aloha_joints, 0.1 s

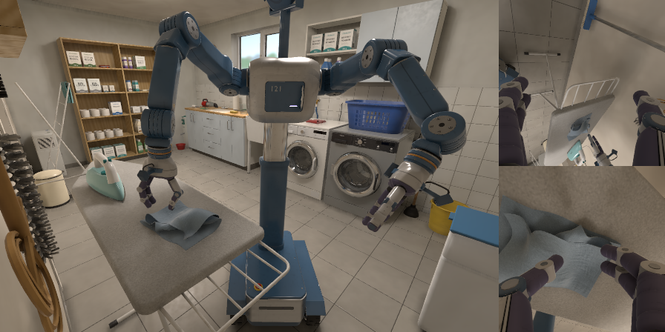R joints 125 23 87 148 38 -74, 564 -397 965, -2 -12 -99, -17 -98 12, 46, tips 0 -32 146, 12 31 147, -12 32 146. L joints 108 4 54 46 -52 110, 730 128 1012, 20 -57 -79, 75 -43 50, 126, tips 0 75 145, 12 -74 147, -12 -74 147. Torso joints 838. Camera 1152 -136 1296, -94 -1 -34, -1 100 0
[1.892, 0.071, 0.950, 0.810, -0.905, 1.927, 1.00, 0.000, 0.075, 0.145, 0.012, -0.074, 0.147, -0.012, -0.074, 0.147, 2.174, 0.404, 1.515, 2.578, 0.662, -1.288, 0.37, 0.000, -0.032, 0.146, 0.012, 0.031, 0.147, -0.012, 0.032, 0.146, 0.838]

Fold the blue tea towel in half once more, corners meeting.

[1.891, 0.071, 0.947, 0.810, -0.906, 1.928, 1.00, 0.000, 0.075, 0.145, 0.012, -0.074, 0.147, -0.012, -0.074, 0.147, 2.173, 0.391, 1.522, 2.570, 0.636, -1.093, 0.37, 0.000, -0.032, 0.146, 0.012, 0.031, 0.147, -0.012, 0.031, 0.146, 0.838]
